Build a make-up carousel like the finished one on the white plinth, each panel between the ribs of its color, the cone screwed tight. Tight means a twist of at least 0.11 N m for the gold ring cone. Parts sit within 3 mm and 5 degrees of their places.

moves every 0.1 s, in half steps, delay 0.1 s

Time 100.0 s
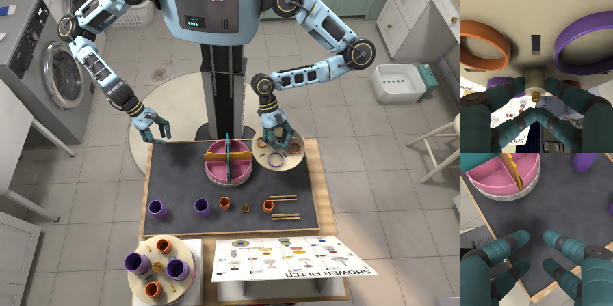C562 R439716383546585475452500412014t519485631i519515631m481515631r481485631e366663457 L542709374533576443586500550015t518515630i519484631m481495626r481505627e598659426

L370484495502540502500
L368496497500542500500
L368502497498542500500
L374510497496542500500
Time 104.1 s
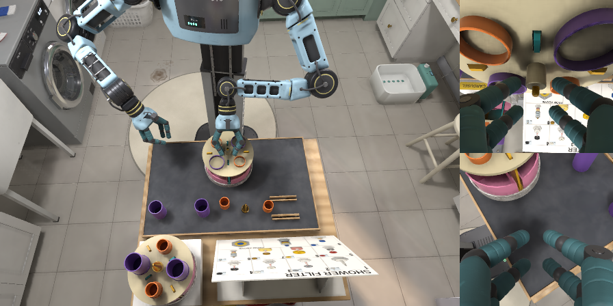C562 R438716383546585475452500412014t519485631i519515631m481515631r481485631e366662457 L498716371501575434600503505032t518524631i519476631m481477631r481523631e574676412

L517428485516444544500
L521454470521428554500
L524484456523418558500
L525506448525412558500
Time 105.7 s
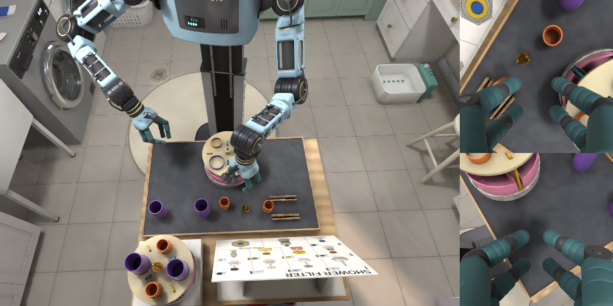C562 R438716383546585474452500412014t519485631i519515631m481515631r481485631e366662457 L513716340500599488429508570032t518524631i519476631m481477631r481524631e552684411

L520572456520418504500
L513574471512444501500
L507562485504470498500
hold
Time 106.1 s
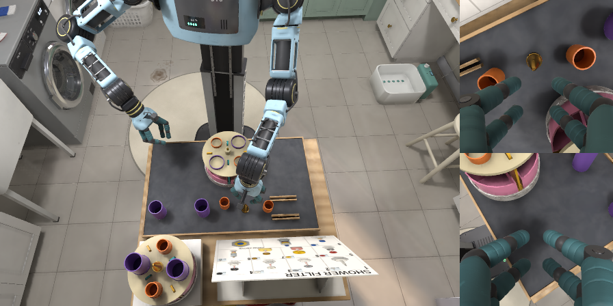C562 R438716383546585474452500412014t519485631i519515631m481515631r481485631e366662457 L515728334499600501405499532032t518524631i519476631m481477631r481524631e543680405

L504516498
hold
hold
hold
hold
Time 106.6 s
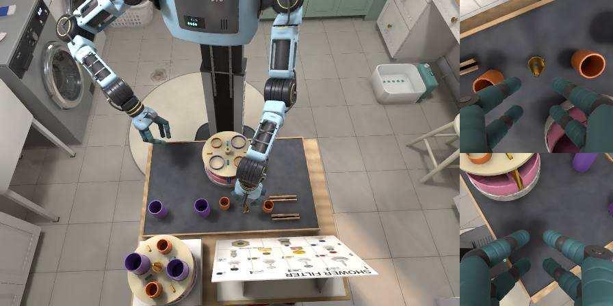C562 R438716383546585475452500412014t519485631i519515631m481515631r481485631e366662457 L516731333500600500404500529032t518524631i519476631m481477631r481524631e542679405

hold
hold
L502500500
hold
hold
L502500502
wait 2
L500516502500496500500
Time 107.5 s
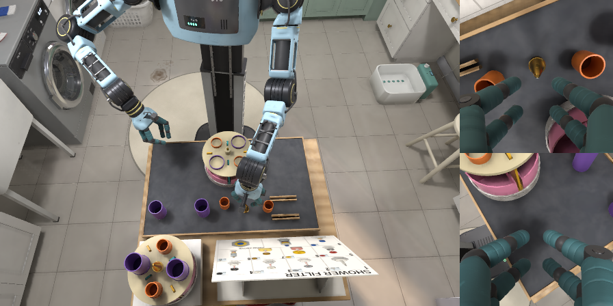C562 R438716383546585475452500412014t519485631i519515631m481515631r481485631e366662457 L516731333500600500404500529032t518524631i519476631m481477631r481524631e542679405

L500532504500494502500
L500548504
L500554504
L500554502
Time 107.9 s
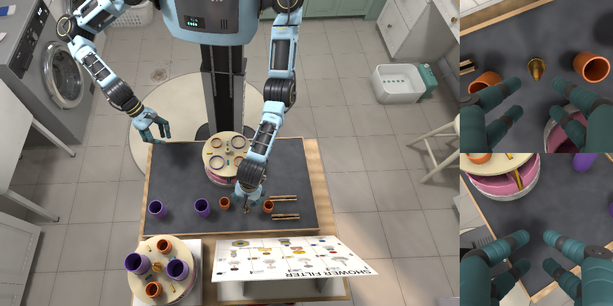C562 R438716383546585475452500412014t519485631i519515631m481515631r481485631e366662457 L516735333500600500404500527032t518524631i519476631m481477631r481524631e541680406

L500550502
L502542502498500500500
L502534502
L502522502
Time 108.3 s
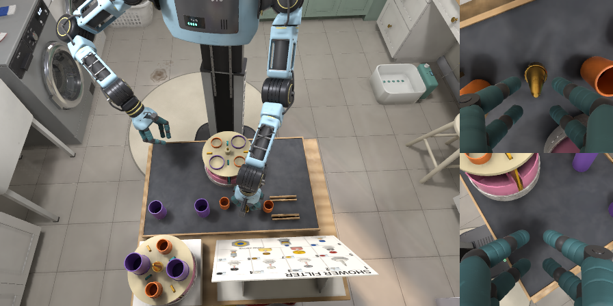C562 R438716383546585474452500412014t519485631i519515631m481515631r481485631e366662457 L515743333500600500404500527032t518524631i519476631m481477631r481524631e539679405

hold
hold
hold
hold
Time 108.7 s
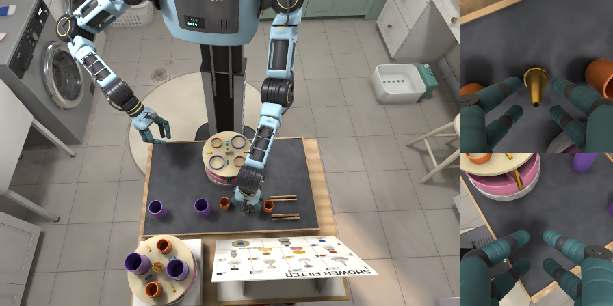C562 R438716383546585475452500412014t519485631i519515631m481515631r481485631e366662457 L515746333500600500404500527032t518524631i519476631m481477631r481524631e539680406

L502502500t500487500i500511500m500511500r500488500
L502502500500502500500m500512500
L502502500500504500500t500494500m500508500r500492500
Lt500497498i500507498m500505498r500495498
L502502502500504500500t500491495i500516493m500511494r500489494
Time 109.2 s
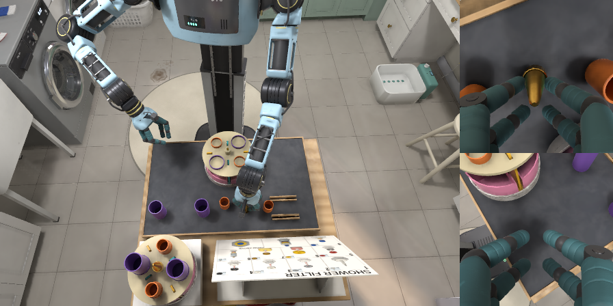C562 R438716383546585474452500412014t519485631i519515631m481515631r481485631e366662457 L515746333500600500404500528018t518516632i519481632m481486631r481514631e539679405

L502498502500504500500t500484492i500523489m500519490r500481490
L502476502t500485493i500522489m500515492e512500497
L502450504t500483493i500524489m500513494r500487494
R502500502 L497416514500504500500
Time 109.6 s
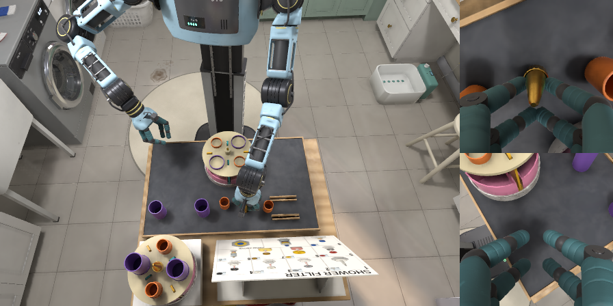C562 R438716383546585475452500412014t519485631i519515631m481515631r481485631e366662457 L516745333500600500404500530016t518515630i519483631m481494627r481506627e540680405

L492394527500506500500
L488386547500510500500
L480388567502514500500
L475402586502518500500
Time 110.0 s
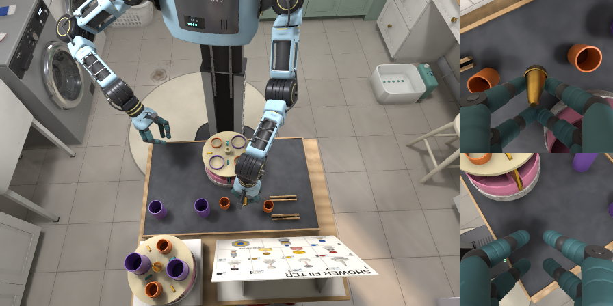C562 R438715383546585475452500412014t519485631i519515631m481515631r481485631e366662457 L514729337500600499405500533016t518515630i519483631m481495627r481506627e544682408

L467412600502522500500e545508516
L462424613502524500500e583484497
L461436623502526498500t500484494i500525488r500487493e604462479
L463450629504528498500e593454474
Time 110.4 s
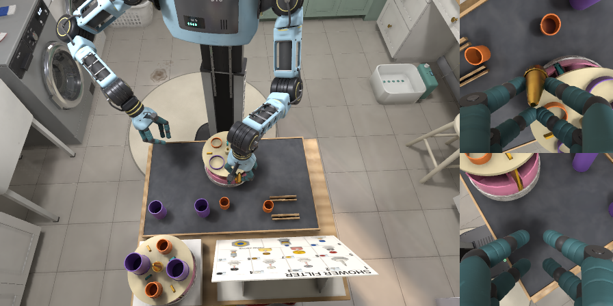C562 R438715383546585475452500412014t519485631i519515631m481515631r481485631e366662457 L509712352500600498410501543016t518515630i519483631m481495627r481506627e551685412

L465464626506526501500e568458478
L471486604506522501500e546468484
L477506576506516501500e529478490
L488514545e515488493
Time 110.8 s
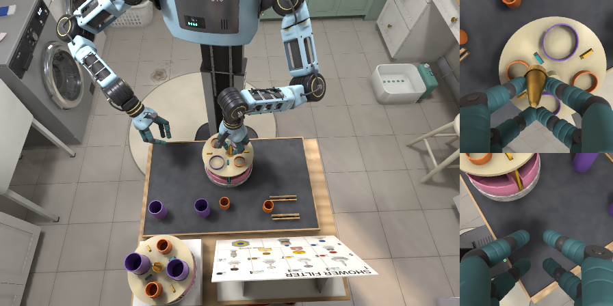C562 R439715383546585475452500412014t519485631i519515631m481515631r481485631e366662457 L503705372500600498418501557016t518515631i519483631m481495627r481506627e564678409

hold
hold
hold
hold
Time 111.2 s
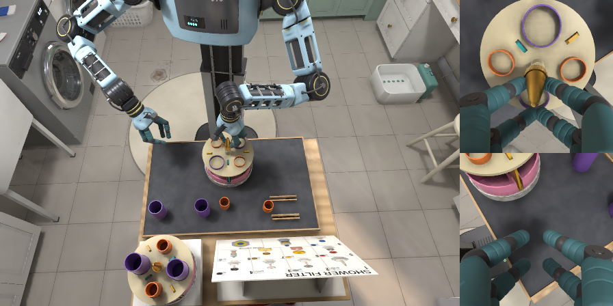C562 R438716383546585475452500412014t519485631i519515631m481515631r481485631e366662457 L501707377501600500420500560016t518515631i519483631m481495627r481506627e566677409

hold
L500506504
L500512504498500500500e503490492
L500516504498500498500e505486490
L500516504e507484487
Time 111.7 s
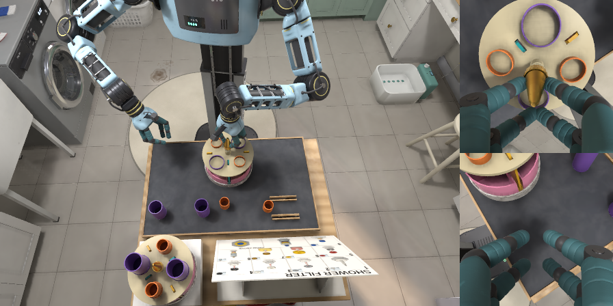C562 R438715383546585474452500412014t519485631i519515631m481515631r481485631e366662457 L501707378500600500420500560016t518515631i519483631m481495627r481506627e567677409

L500516504498500498500e505486488
L500516504e505488490
L502516502e505488492
L502514502e507488493
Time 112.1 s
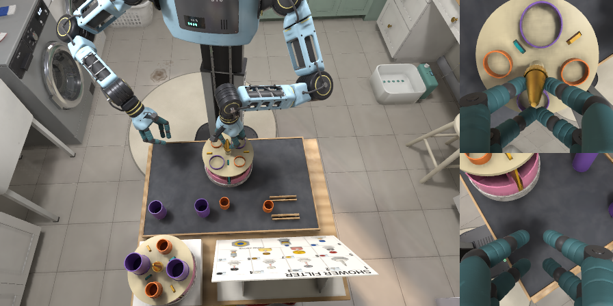C562 R438715383546585475452500412014t519485631i519515631m481515631r481485631e366662457 L501710378502600499420502560016t518515631i519483631m481495627r481506627e568675407

L502512502e505488492
hold
hold
hold
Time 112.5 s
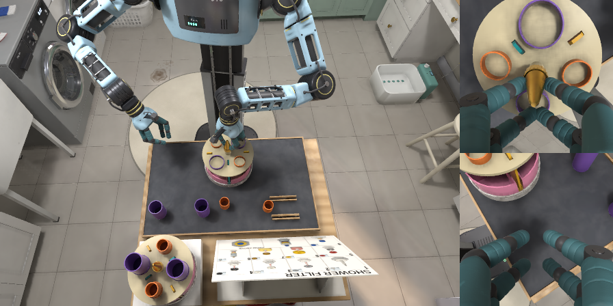C562 R438715383546585475452500412014t519485631i519515631m481515631r481485631e366662457 L501712378502600499420502560016t518515631i519483631m481495627r481506627e569673407

hold
L504502498500530500500e511474483
L508502495500562500500
L513502489500596500500
